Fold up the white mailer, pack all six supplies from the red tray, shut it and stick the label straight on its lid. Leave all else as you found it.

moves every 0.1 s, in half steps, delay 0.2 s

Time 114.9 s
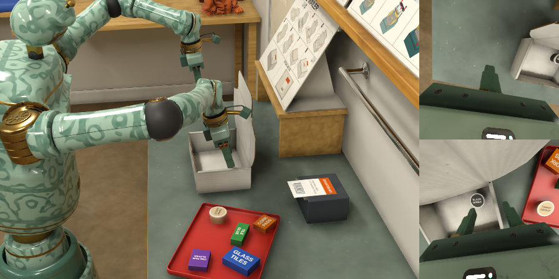C530 R505714573526596501501500400059e465643506 L484696666514599502514500401000e413632700

R492500390498528502504
R498502389498528500500
R504500387498528500500
R508500389498528502500
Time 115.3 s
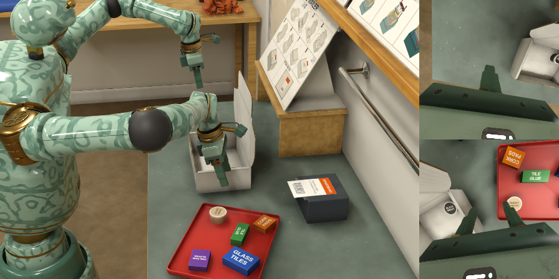C530 R502715550526597496481501402063e459640488 L484696666514599502514500401000e413633700

R508500391500526500503
R508502389498526500500
R506500389498528500500
R506500391498528500500
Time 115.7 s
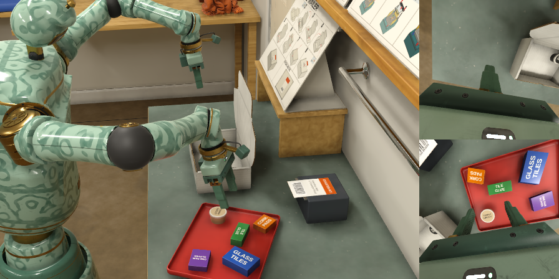C530 R503715527524597491462501407066e450642473 L484696666514599502514500401000e413633700

R507500395498526500500
R506500409500522500500
R504498430500518500503
R501498461
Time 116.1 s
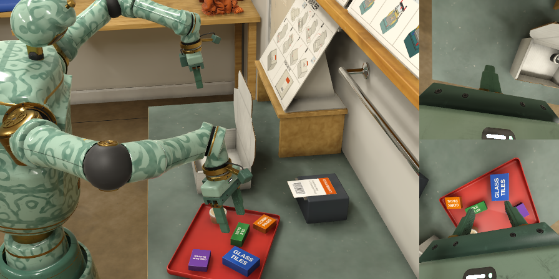C530 R504715504521597486445500417066e441644463 L484696665514599502514500401000e413633700

hold
hold
hold
hold
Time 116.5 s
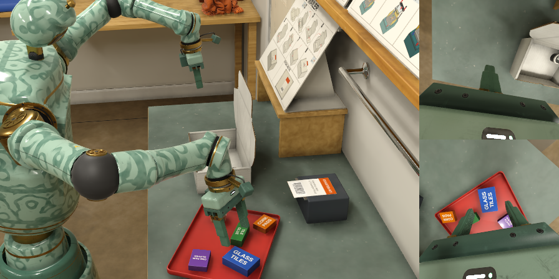C530 R504715497520597485440500420069e440645461 L484696665514599502514500401000e413633700

hold
R501522504500504500500e507498507
R501548506500506500500
R506568501500506500500
R511576494
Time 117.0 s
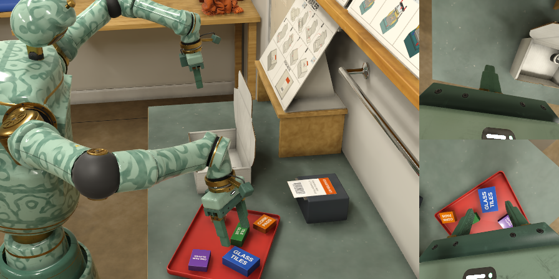C530 R505719498520597484439500421069e441646463 L484696665514599502514500401000e413633700

R511566492
R509546492
R506526497
R502512498
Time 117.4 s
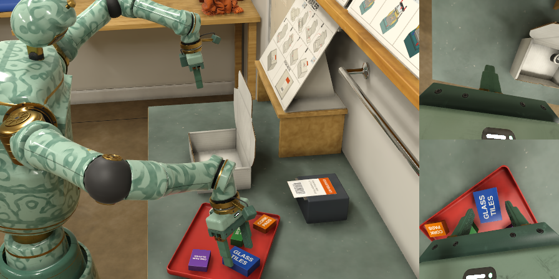C530 R507733496519597484437499422069e445652465 L484696665514599502514500401000e413633700

hold
hold
R498498500500500500471
hold
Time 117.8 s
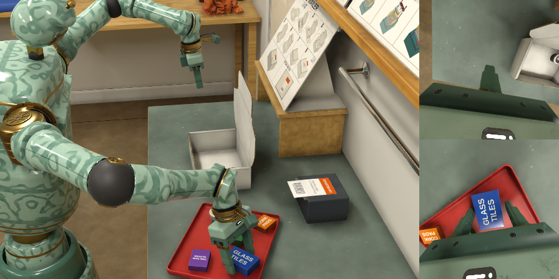C530 R507736496520597484437500422069e445652465 L484696665514599502514500401000e413633700

hold
hold
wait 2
R500472500
R499444504
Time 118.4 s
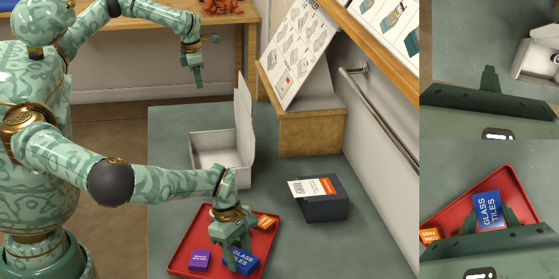C530 R507736496520597484437500422051e445652465 L484696665514599502514500401000e413633700

R494432532500494500500
R491438563500488500500
R490456589500482500500e524468532
R486474602500478500500
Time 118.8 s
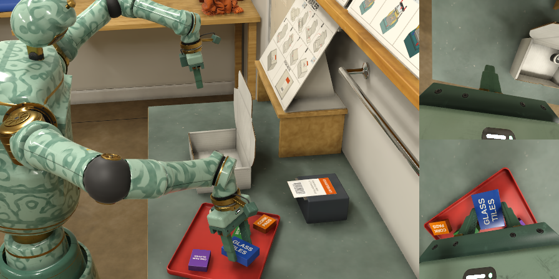C530 R507725500520597484440500420051e445647466 L484696665514599502514500401000e413633700

R485482606500478500500
R485482606500478500500
R485484608502476500500
R485484608502476500500
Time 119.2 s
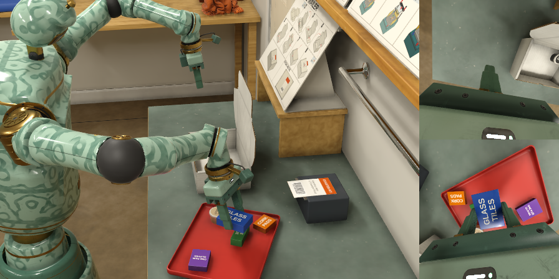C530 R504719522523597487452500412051e453642476 L484696665514599502514500401000e413633700

R485484606500478500500
R487484606500478500500
R487486606502478500500
R489486608502476500500
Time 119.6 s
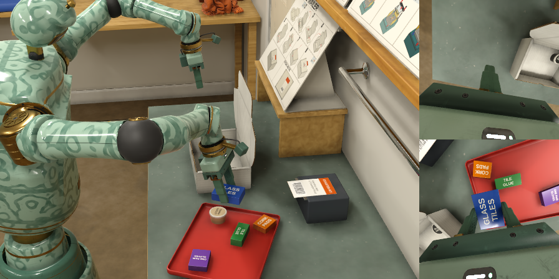C530 R502716545525597491468499405051e460640491 L484696665514599502514500401000e413633700

R493490607502476500500
R497492606502478500500
R501496608502478500500
R503498607500478500500
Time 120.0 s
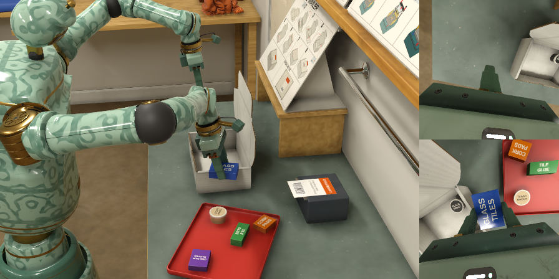C530 R501714568525597496485500401051e465640509 L484696665514599502514500401000e413633700

R503498607502478500500
R503500605502478498500
R504514597502480498500
R505532582502482498500
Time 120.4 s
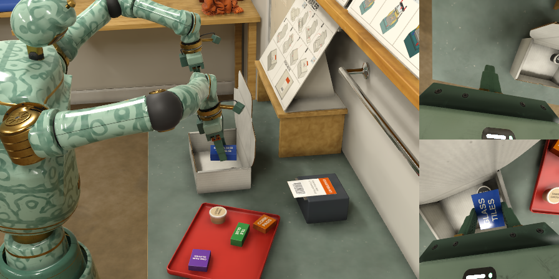C530 R502714592525597500502500400051e466645529 L484696666514599502514500401000e413633700

R505564548
R503588516502496498500e496552523
R500582500e498544511
R499560496
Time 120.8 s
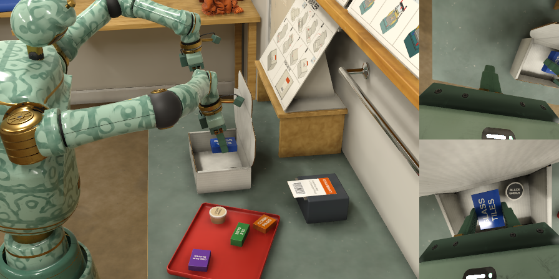C530 R503724607525597503512500401051e464655540 L484696666514599502514500401000e413632700

R501536496
R502514498
R500504498
hold
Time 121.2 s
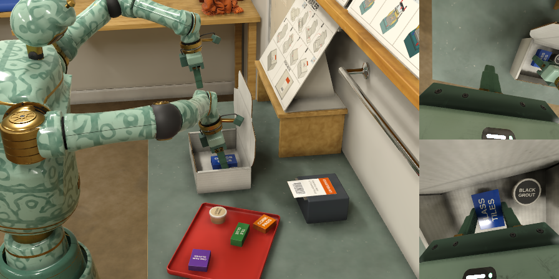C530 R503736606526597503513500401051e464660541 L484696666514599502514500401000e413632700

hold
R500502498500500500511
hold
hold
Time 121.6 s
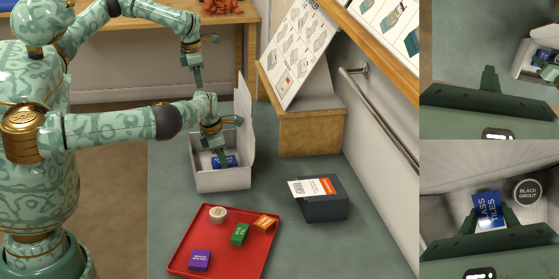C530 R503736606526597503513500401061e464660542 L484696666514599502514500401000e413632700

hold
R498490500
R498452500
R499412496
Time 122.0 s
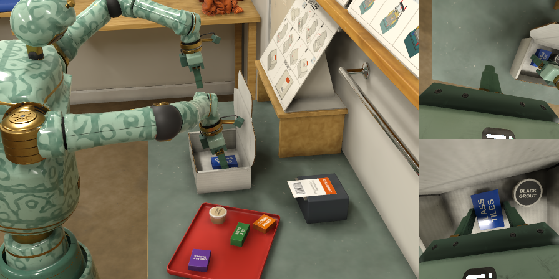C530 R503735606526597503513500401062e464660541 L484696665514599502514500401000e413632700

R496402480500496500500
R492416459500492500500
R489448429500486500500
R485480405500480500500e509476393
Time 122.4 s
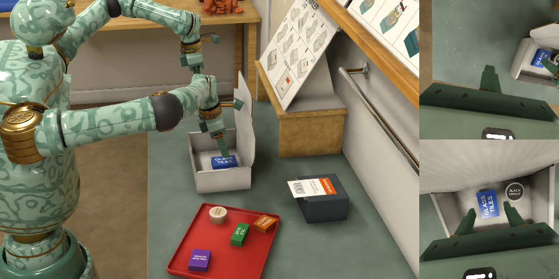C530 R502717602526596504515500401062e465649534 L484696666514599502514500401000e413632700

R482496393498476500500e501486384
R480500390498476500500
R480500390498478500500
R480500390498478500500
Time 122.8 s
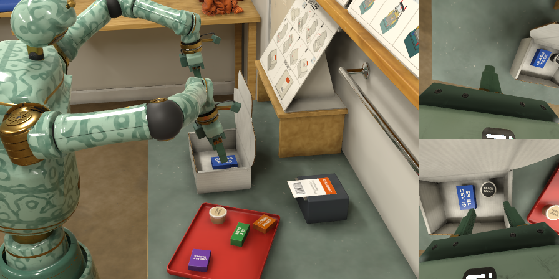C530 R498715581525596509531500405062e466645509 L484696665514599502514500401000e413633700

R482498389498476500500
R482498389498476500500
R479498388498478500500
R480498392498478500500
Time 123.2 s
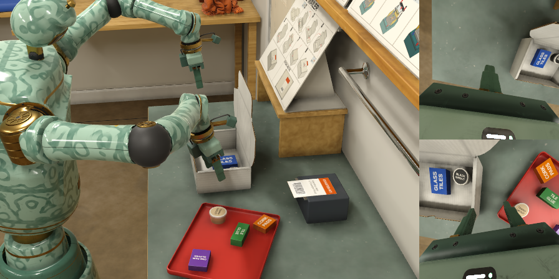C530 R494715558523596513547500412062e458647485 L484696665514599502514500401000e413633700

R483500408498480500500
R487500429498484500500
R492500459
hold
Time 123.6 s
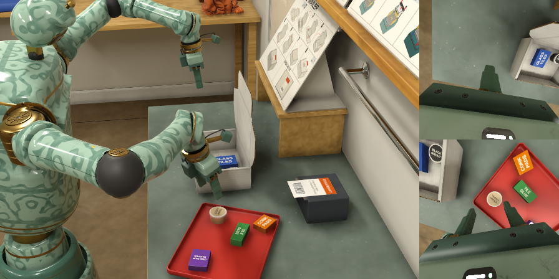C530 R490715539521596516560500420062e447650467 L484696665514599502514500401000e413633700

hold
hold
R503522504
R509546506
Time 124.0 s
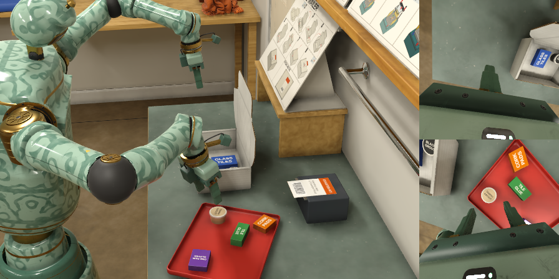C530 R490715537521597516560500420062e445651466 L484696666514599502514500401000e413633700

R516568509
R518576511e520530523
R514566510
R510546508
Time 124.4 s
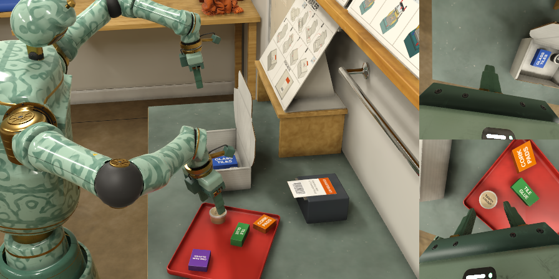C530 R493728539520597515560500420062e449656469 L484696665514599502514500401000e413633700

R505526505502500500500
R500512502
R500502500
hold
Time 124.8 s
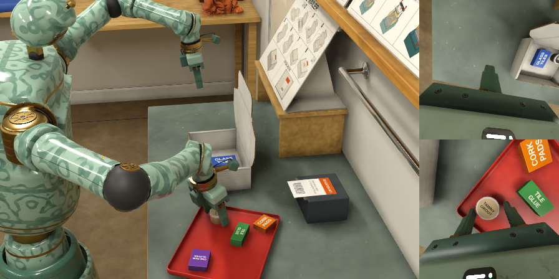C530 R494735540520597516560500420062e451660471 L484696665514599502514500401000e413633700

R500498500500500500473
hold
hold
hold
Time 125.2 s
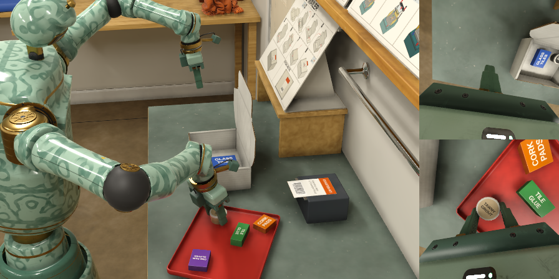C530 R495735540520597516560500420045e451660471 L484696665514599502514500401000e413633700

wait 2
R498474500
R499446504
R496428523500504500500
R491426548500510500500
R489438573500514500500
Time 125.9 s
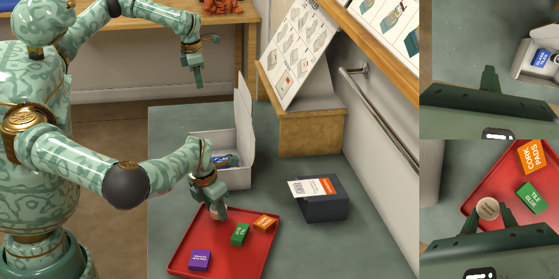C530 R494728541521597516560500420045e451655472 L484696665514599502514500401000e413633700

R488454590500516502500
R487468596500518502500
R485476598500518500500
R484484601500518500500e532470598
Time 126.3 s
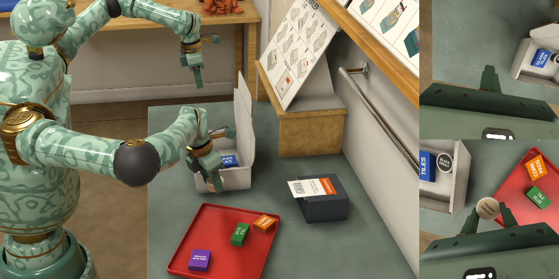C530 R493716557522597513550500414045e459648486 L484696665514599502514500401000e413633700

R484492601502518500500
R484496601502518500500
R486500600502518502500
R486500600502518502500
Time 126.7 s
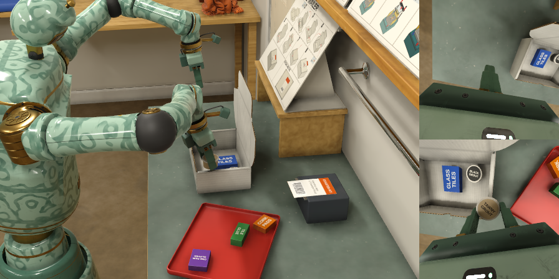C530 R490713578524597509538500407045e465643508 L484696666514599502514500401000e413632700

R484498601500518500500
R484498601500520500500
R485502598502520500500
R488520588502516500500
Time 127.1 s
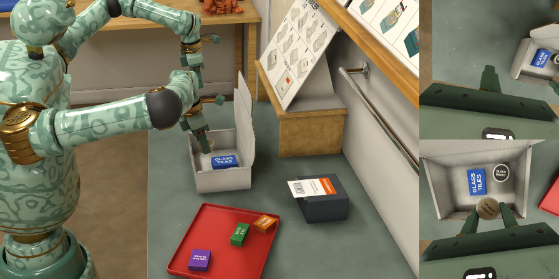C530 R488713600525597505524499403045e464642532 L484696665514599502514500401000e413632700

R489540573502512500500
R493568542502508500500
R498586513
R502580498
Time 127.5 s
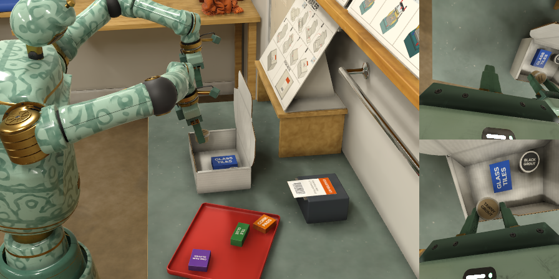C530 R485719618525597503512500401045e461649549 L484696666514599502514500401000e413632700

R502558498
R500534498
R500514498
R500504498
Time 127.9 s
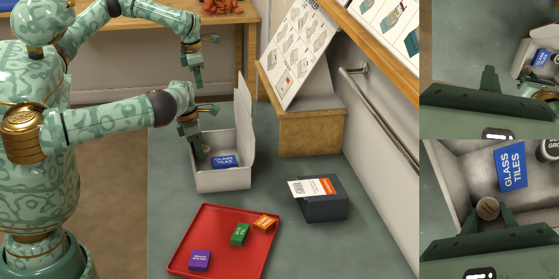C530 R486734619525597503512500401045e460657550 L484696665514599502514500401000e413632700

hold
hold
R500498500
hold
hold
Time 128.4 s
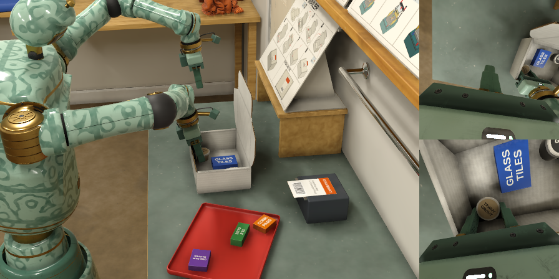C530 R486735619526597503512500401045e460658551 L484696666514599502514500401000e413632700

hold
R498500498500500500511
hold
hold
hold
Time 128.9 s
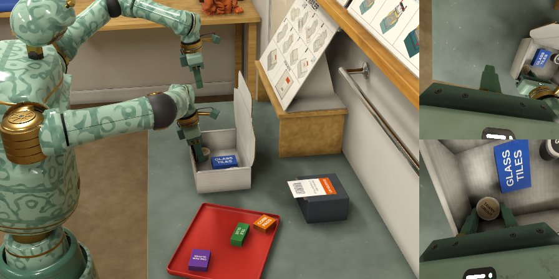C530 R486735619525597503512500401056e460658550 L484696666514599502514500401000e413632700

R500498500
R500468498
R500424498
R503404485500496498500
R506410468500490498500
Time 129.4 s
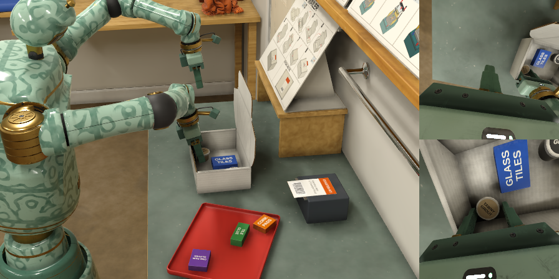C530 R486730618525597503512500401056e461653549 L484696666514599502514500401000e413632700

R514440441500482500500
R523474414498474500497
R526494398498470500500
R527498393500468500497
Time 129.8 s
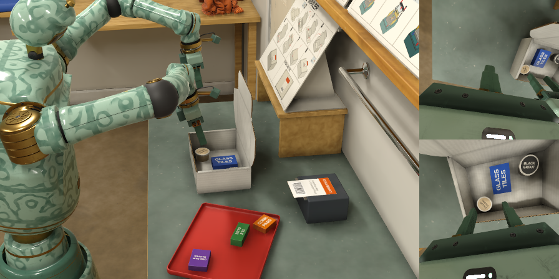C530 R488715609526596506522500402056e465645534 L484696666514599502514500401000e413632700

R525500394500468500500
R525500394498468498500
R525500394498468498500
R525500394500468500497
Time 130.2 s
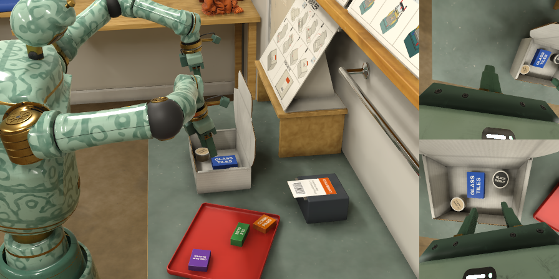C530 R493715587523597512544501410052e466647509 L484696665514599502514500401000e413632700

R525500394500470500500
R525500394498470498500e468512412
R525500394498468498500e463510417
R525500394498468500500
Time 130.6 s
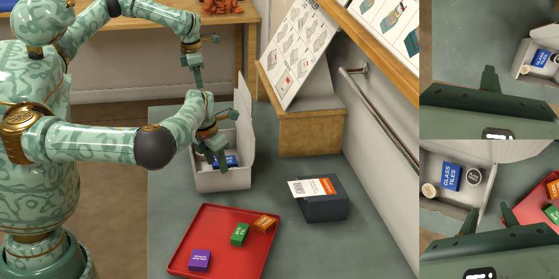C530 R498715564520596517564501423049e460651487 L484696665514599502514500401000e413633700

R525500394498470500500
R523502394498470498496
R524500396500468498500
R524502396500468498500
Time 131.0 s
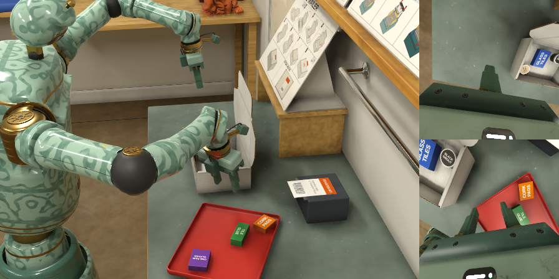C530 R503715541515597521580500441049e451655472 L484696665514599502514500401000e413632700

R522502407498472498500
R517500424498478500500
R510498453500486500500
hold
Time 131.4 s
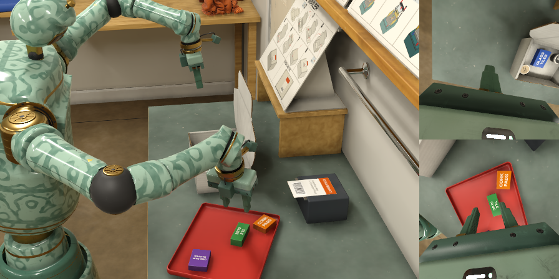C530 R508715520510597524592500460045e444657464 L484696665514599502514500401000e413633700

hold
hold
hold
hold
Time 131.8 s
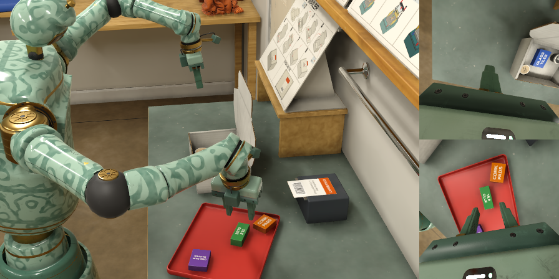C530 R509715517509596525593500464045e444658464 L484696665514599502514500401000e413632700

R495522505
R492548510
R494568513e508520509
R501576516
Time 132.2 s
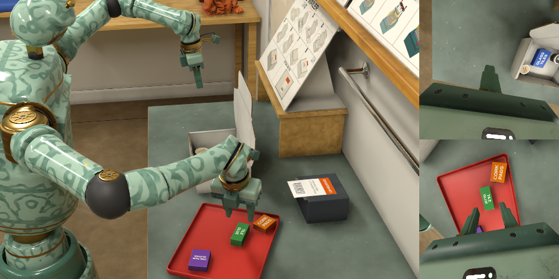C530 R508720518509597524593500464045e444660464 L484696665514599502514500401000e413632700

R503566516
R503548514
R501526508
R501510504
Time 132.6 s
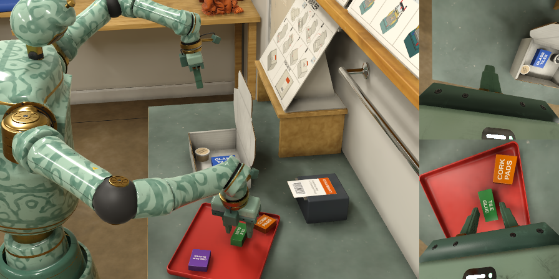C530 R508734521509597524593501464045e446665467 L484696665514599502514500401000e413632700

hold
hold
R498500498500500500471
hold
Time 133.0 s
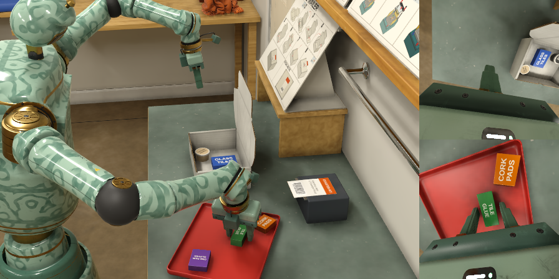C530 R508736521509597524593500464045e447666468 L484696665514599502514500401000e413632700

hold
R500498500
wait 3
R498472500
R497446505
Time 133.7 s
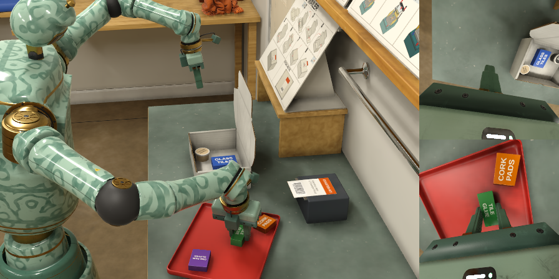C530 R508736521509597524593500464029e447666468 L484696665514599502514500401000e413632700

R493434526500508500500
R487436553500516500500
R481450577500522502500
R478466591500528502500
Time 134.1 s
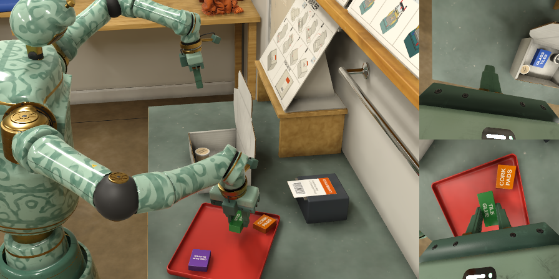C530 R507723527511596524591500458029e447660468 L484696665514599502514500401000e413632700

R477476596500530502500e535474546
R477476598500528502500
R479478597502528500500
R480482599502530500500
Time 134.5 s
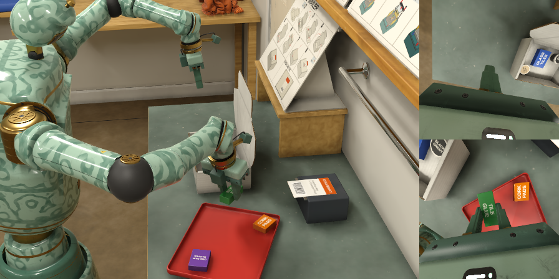C530 R503717547515597520580500440029e455655477 L484696665514599502514500401000e413632700

R484484601500532502500
R490486599500530502500
R494492601502530500500
R498496600502530500500
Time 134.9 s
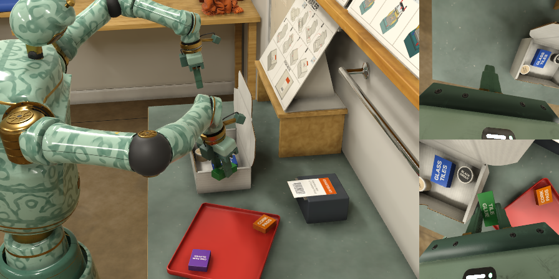C530 R500714569519597516564500423029e463650494 L484696666514599502514500401000e413632700

R500498600500530500500
R500498602500532500500
R500498602502532500500
R500500600502530500500
